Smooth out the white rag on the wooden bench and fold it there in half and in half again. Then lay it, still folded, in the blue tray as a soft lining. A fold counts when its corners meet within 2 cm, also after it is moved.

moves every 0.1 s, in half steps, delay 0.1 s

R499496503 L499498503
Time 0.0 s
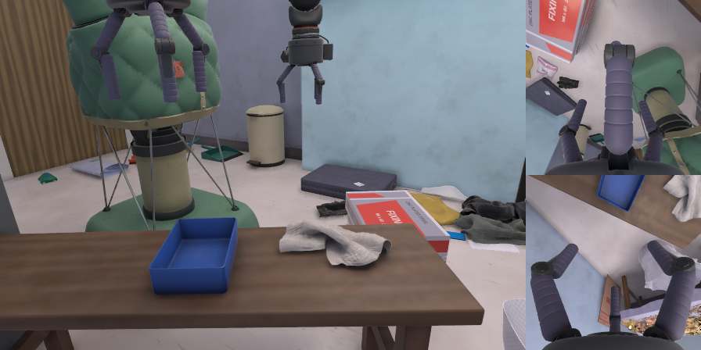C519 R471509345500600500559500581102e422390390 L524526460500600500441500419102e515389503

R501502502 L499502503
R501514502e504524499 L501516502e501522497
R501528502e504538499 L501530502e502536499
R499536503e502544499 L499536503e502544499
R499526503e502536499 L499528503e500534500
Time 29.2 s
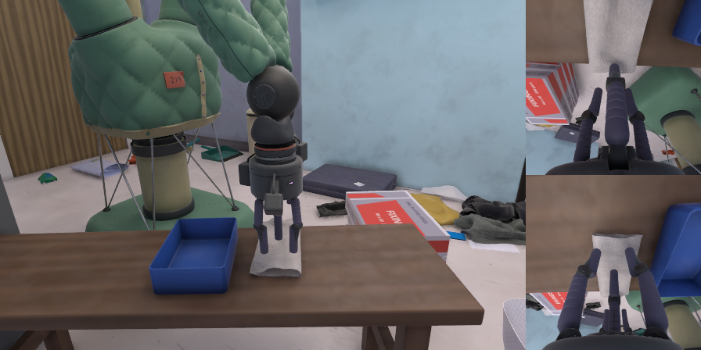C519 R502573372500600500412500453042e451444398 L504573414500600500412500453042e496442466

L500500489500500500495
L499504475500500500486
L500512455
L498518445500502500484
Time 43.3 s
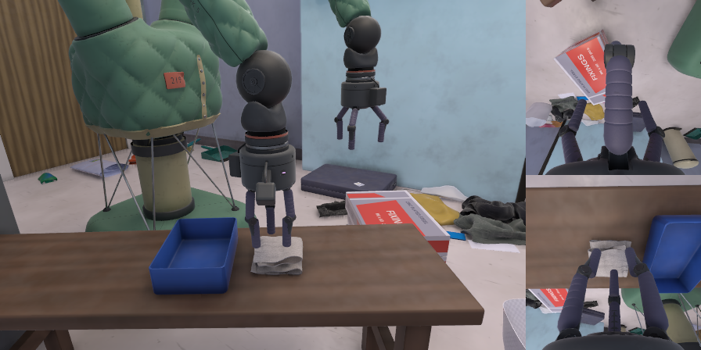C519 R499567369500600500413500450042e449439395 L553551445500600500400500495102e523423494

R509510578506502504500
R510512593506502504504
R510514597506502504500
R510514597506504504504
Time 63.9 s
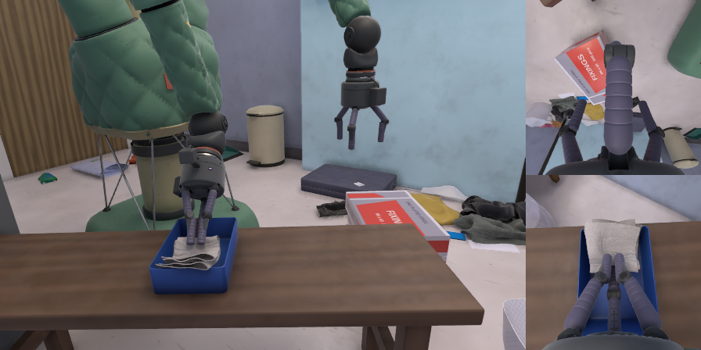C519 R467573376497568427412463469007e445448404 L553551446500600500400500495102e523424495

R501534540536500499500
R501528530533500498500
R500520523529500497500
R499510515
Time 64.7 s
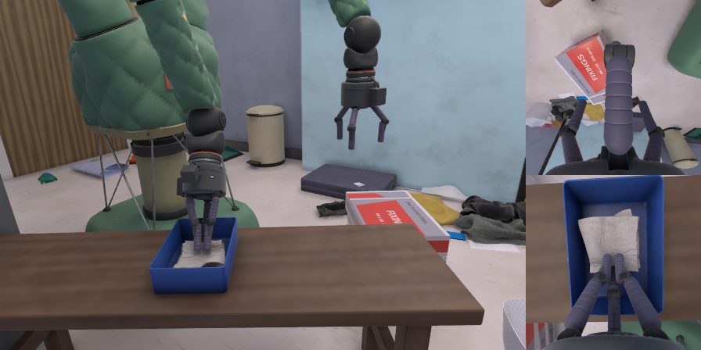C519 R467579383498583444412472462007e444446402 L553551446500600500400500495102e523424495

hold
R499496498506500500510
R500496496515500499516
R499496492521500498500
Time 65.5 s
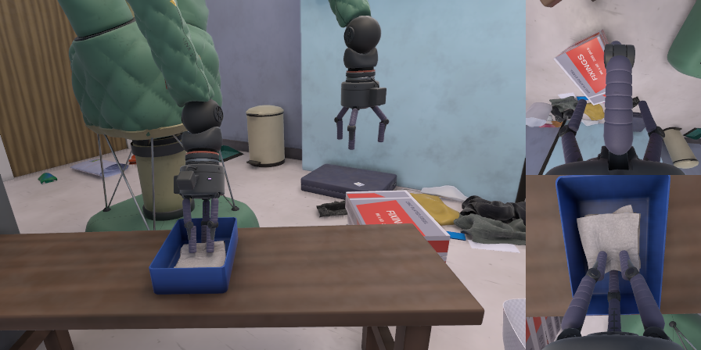C519 R467579382498591459412480457023e440441397 L553551446500600500400500495102e523424495

R499498520530500499500
R499488520532500499500
R500476517529500497500
R500464511521500498500
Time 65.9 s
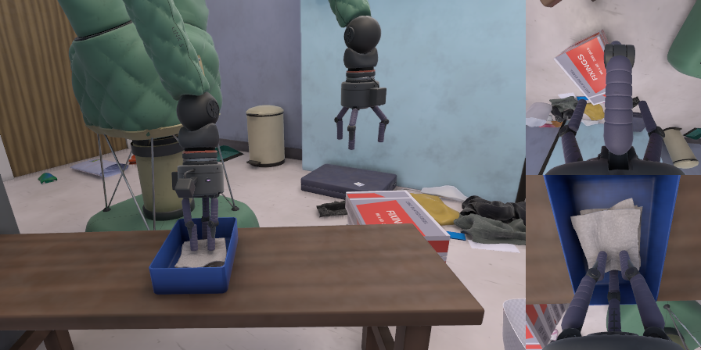C519 R467578385499597476412488455023e438436394 L553551445500600500400500495102e523424495

R501454504511500500505
R500438496
R499424487498500501526
R498416473494500500500
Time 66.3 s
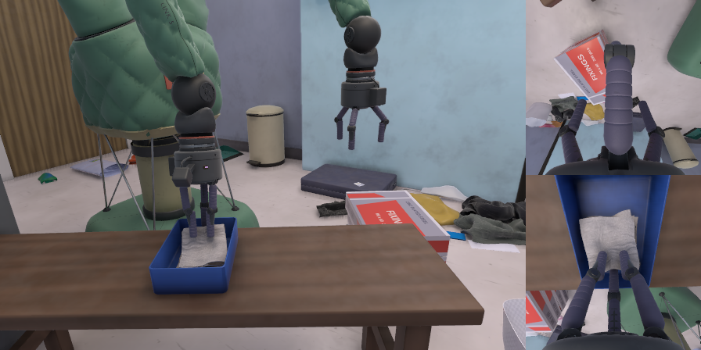C519 R468571385499598480412490454023e438430393 L553551445500600500400500495102e523424495

R496418463491500499533
R497428458489500500500
R499444464
R498464477494500500500
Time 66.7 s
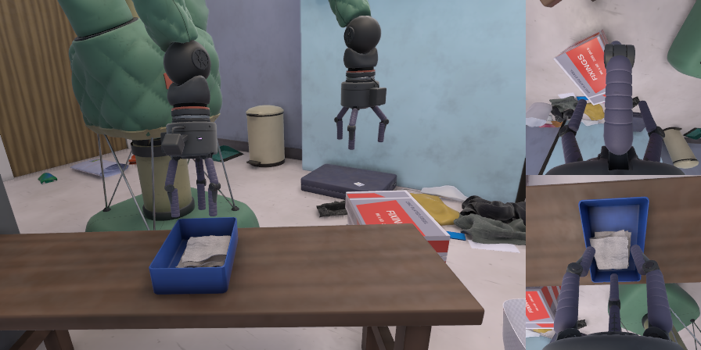C519 R467558379499597476412488455059e435419393 L553551445500600500400500495102e523424495

hold
R499492496498500501500
hold
hold
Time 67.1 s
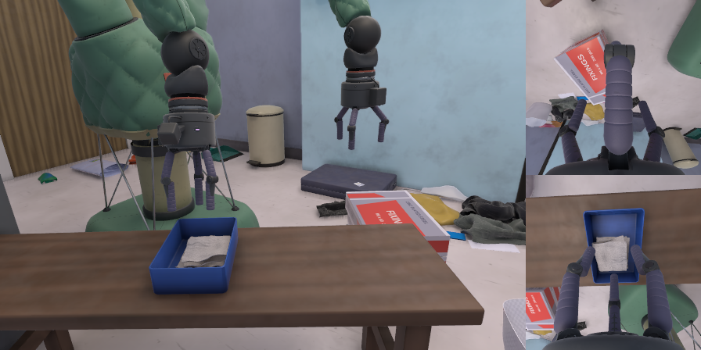C519 R467555377499597474412487455059e434415393 L553551445500600500400500495102e523424495

hold
R501504502504500500500
R501514504508500499497
R500530506517500500500
R499544509525500499500
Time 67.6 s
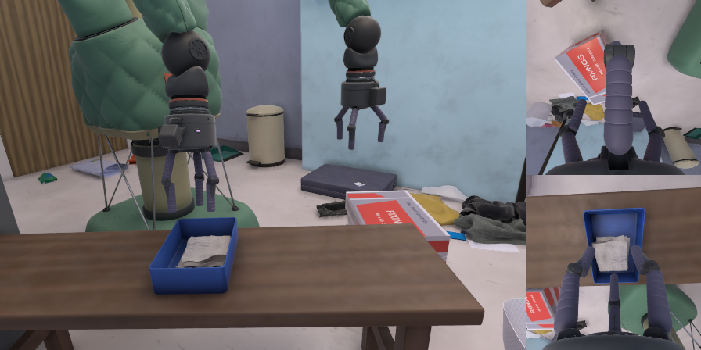C519 R467557377499597477412488454059e434417392 L553551445500600500400500495102e523424495

R500552506530500499496
R502554506532500499497
R503544507525500497500
R502530506518500497500
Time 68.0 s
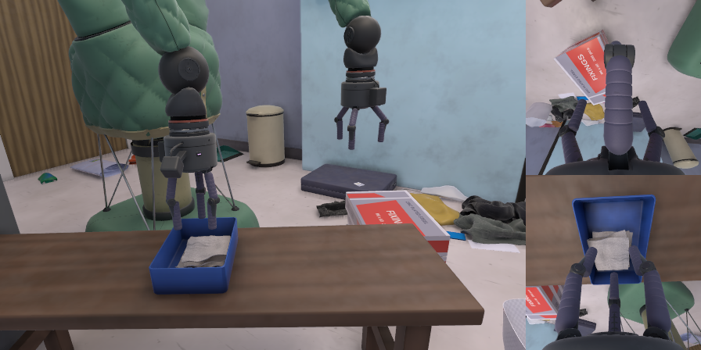C519 R467566378499600494412496453054e433425387 L553551445500600500400500495102e523424495

R501516504510500498500
hold
hold
hold
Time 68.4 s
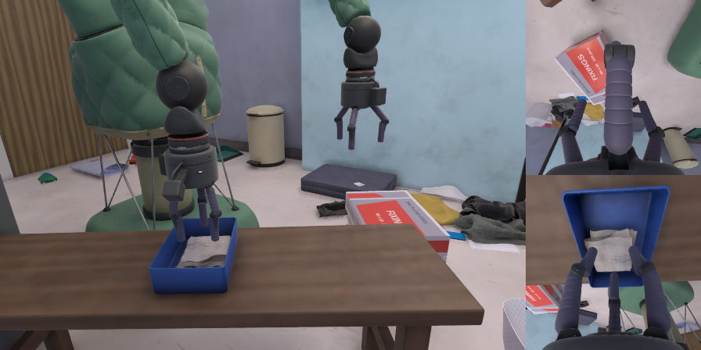C519 R468569379500600500412500453054e433428386 L553551445500600500400500495102e523424495

hold
R498506507504500500500
R500518511511500500500
R500532517517500500500
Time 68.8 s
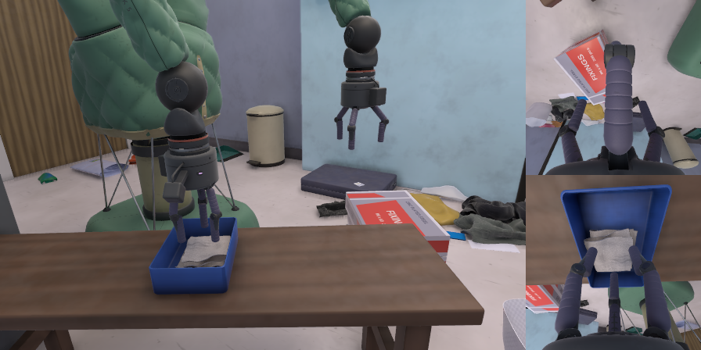C519 R468570379500600502412501453054e433429386 L553551445500600500400500495102e523424495

R502538516519500499500
R501538513516500498500
R500532504
R497522497
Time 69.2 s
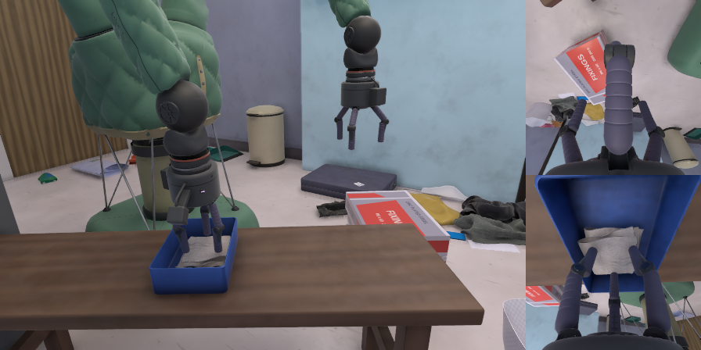C519 R468576381500599511412505453054e433435385 L553551445500600500400500495102e523424495

R495514491
R493508488
R493506488
R494504490
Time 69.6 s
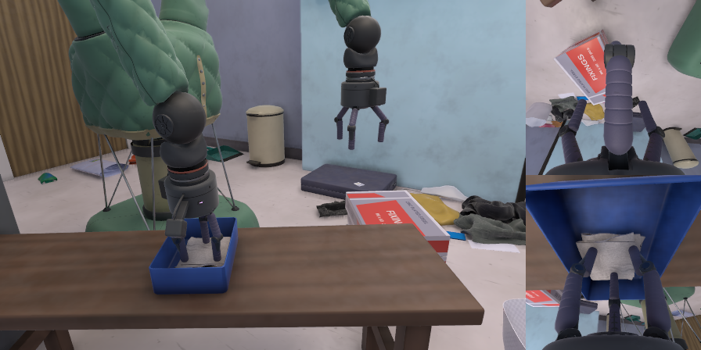C519 R467580379501599512412506453054e432439385 L553551445500600500400500495102e523424495

R495502493
R496498495
R497494499
R499480498
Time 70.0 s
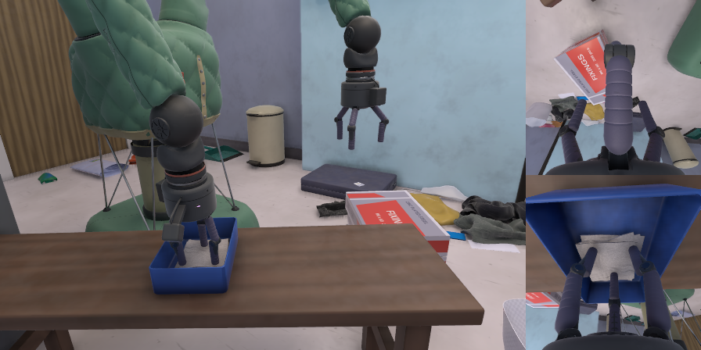C519 R467580378501599512412506453054e432440384 L553551445500600500400500495102e523424495

R500464500498500501500
R501448497494500500500
R501440497487500501500
R502442493483500500500
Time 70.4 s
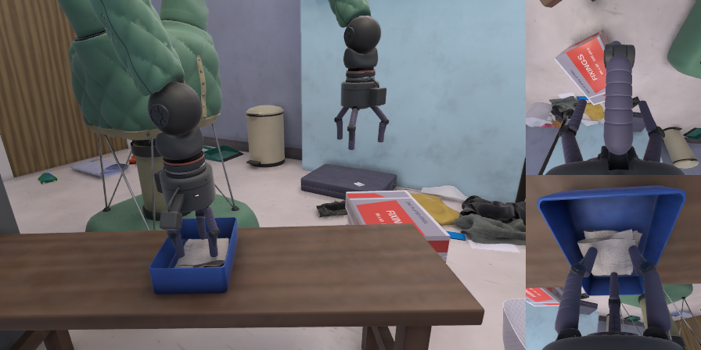C519 R467573377500600509412505453054e431433384 L553551445500600500400500495102e523424495

R503448492481500501500
R502464495485500501500
R501480497
hold
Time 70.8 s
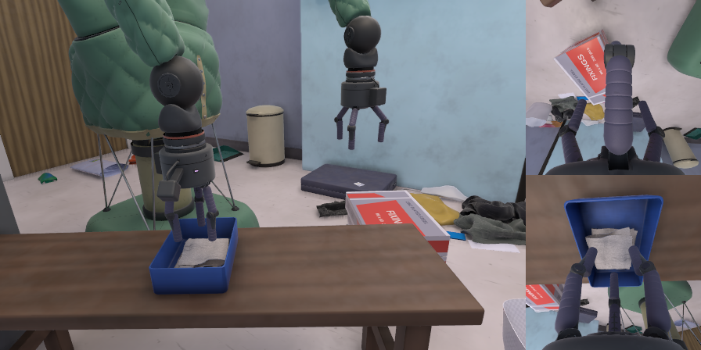C519 R467567376500600501412500453054e432427385 L553551445500600500400500495102e523424495

hold
hold
R501498504500508500500
R505500509499518503500
R507504512499530503500
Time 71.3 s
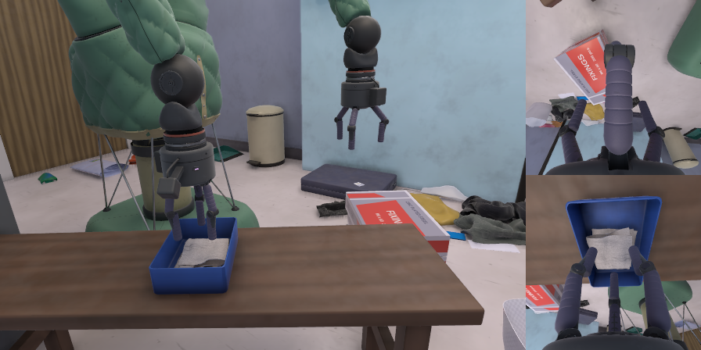C519 R467567376500600500411500454054e432426386 L553551445500600500400500495102e523424495

R508508516498540505500
R509508518498544505500
R512508519498546507500
R512508519498546507500
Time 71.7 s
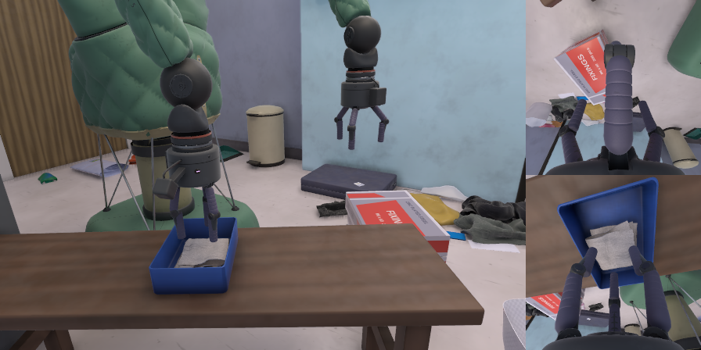C519 R469568378497600499404497473054e435428387 L553551445500600500400500495102e523424495

R512510519498544505500
R510516515500534504500
R506522510499524503500
R505530507
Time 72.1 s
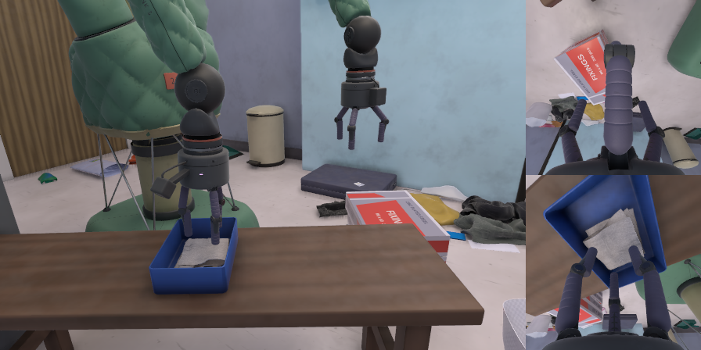C519 R471571381494600500400494498054e438430389 L553551445500600500400500495102e523424495

R505532502
R503532501500502500500
R501528497
R497524499
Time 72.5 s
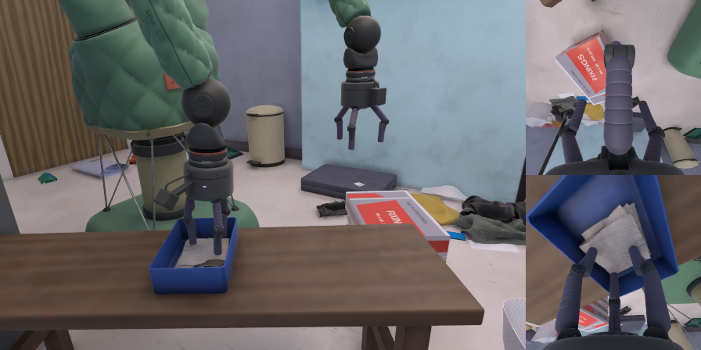C519 R472576382493600500400493503054e439436390 L553551445500600500400500495102e523424495

R497520499
R497514499
hold
R498490501
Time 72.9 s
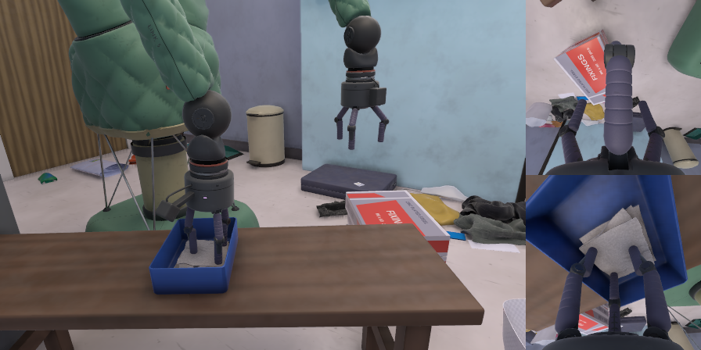C519 R471580381493600500400493504053e439440390 L553551445500600500400500495102e523424495

R497478503
R497464503
R498452501
R497450499500496500500
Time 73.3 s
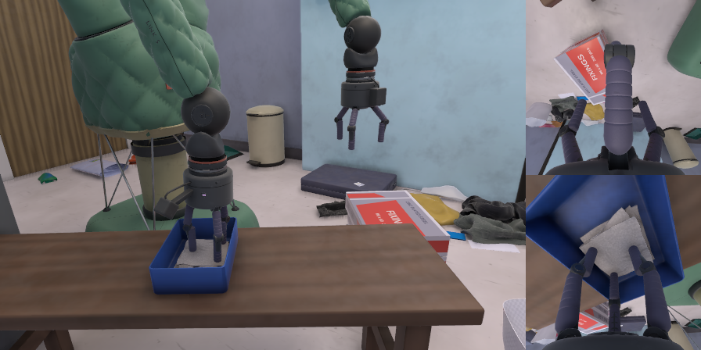C519 R471578381493600500400493503054e439438390 L553551445500600500400500495102e523424495

R495454498499490498500
R492462495501478497500
R490470491500466496500
R489476487500458496500
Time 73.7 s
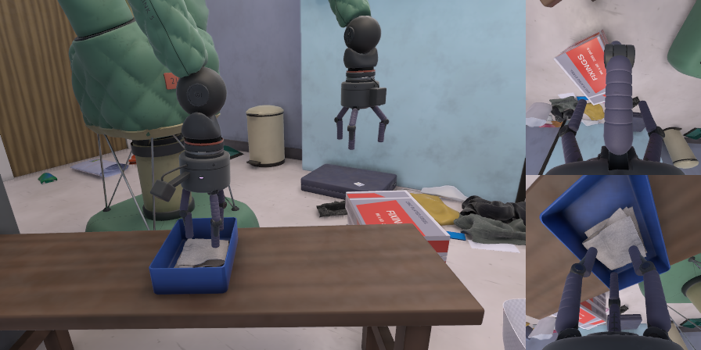C519 R471571381494600500400494498054e438431389 L553551445500600500400500495102e523424495

R488480485502456495500
R488482485502454495500
R488482485502456493500
R489484489500460496500
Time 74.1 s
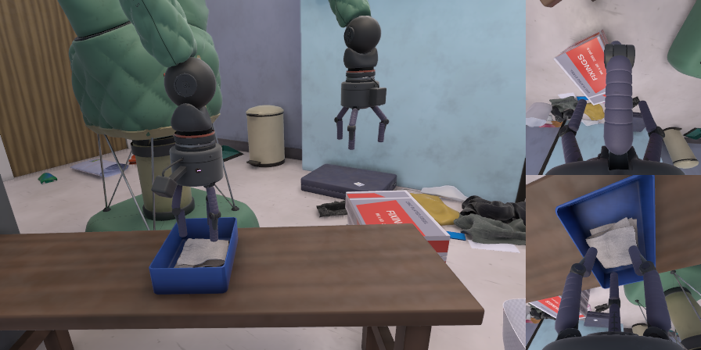C519 R469567378497600500405497470054e434426387 L553551445500600500400500495102e523424495

R490484491500466496500
R493490494
hold
hold
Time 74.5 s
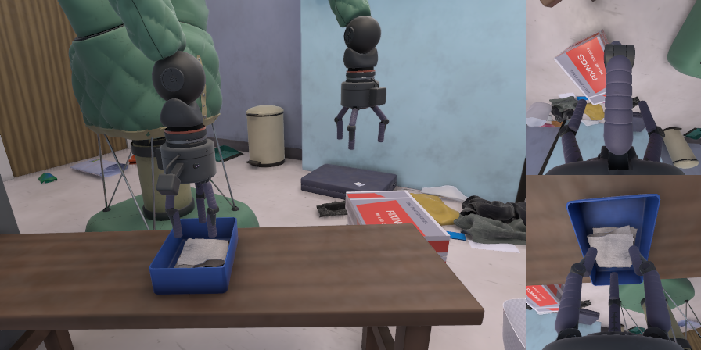C519 R467566376500600500411500454054e432425386 L553551445500600500400500495102e523424495

hold
hold
R491484504497500499506
R479472506496500500523
R459450510489500500500
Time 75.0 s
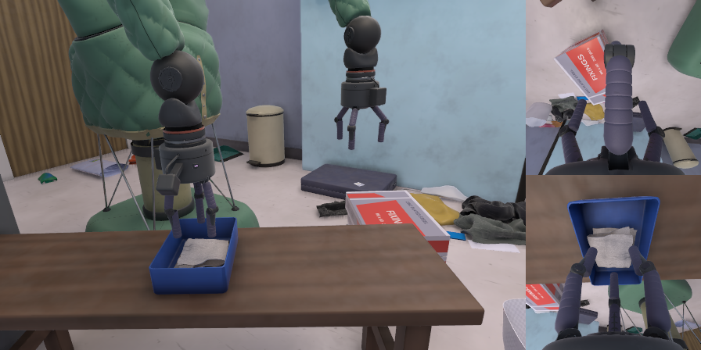C519 R466565376500600499412500453054e431423386 L553551445500600500400500495102e523424495

R443434513487500501540e466430500
R432420513483500500539
R431420516485500499532
R441432514487500501500
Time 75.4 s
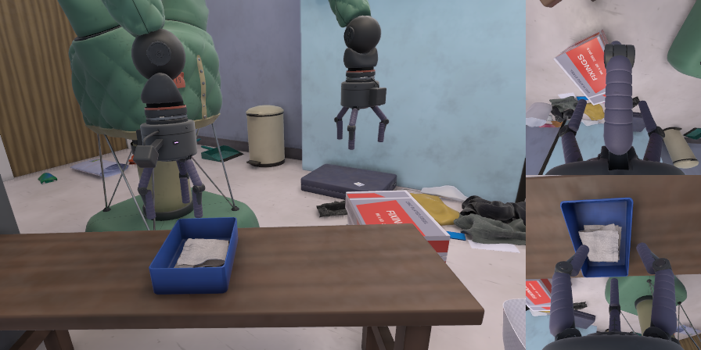C519 R459556377500600493412497453086e426414386 L553551445500600500400500495102e523424495

R457448510490500502500
R472470506
hold
hold
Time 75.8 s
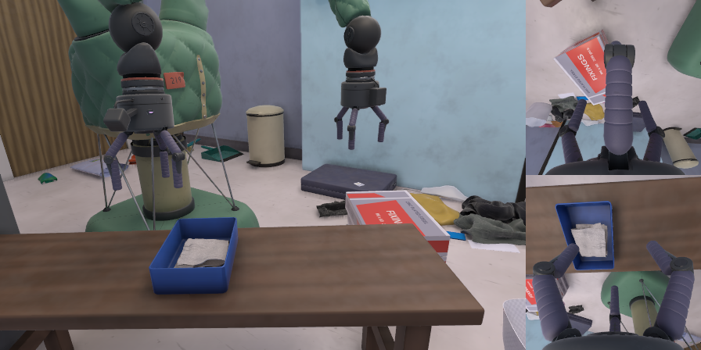C519 R451547379500599486412493454100e420404388 L553551446500600500400500495102e523424494

R499496503
hold
hold
hold
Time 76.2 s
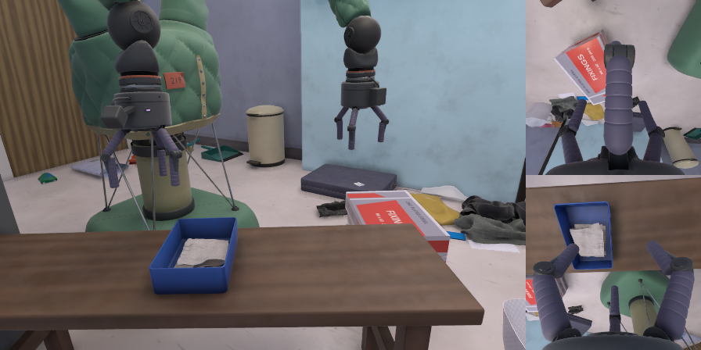C519 R450546379499599486412493454100e420404389 L553551445500600500400500495102e523424494

hold
hold
hold
hold
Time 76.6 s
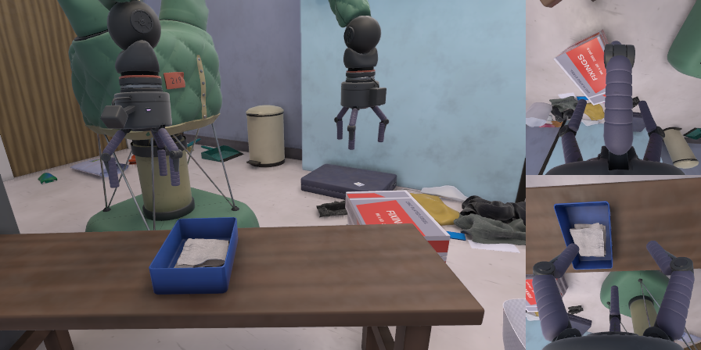C519 R450546379499599486412493454100e420404389 L553551445500600500400500495102e523424494

done
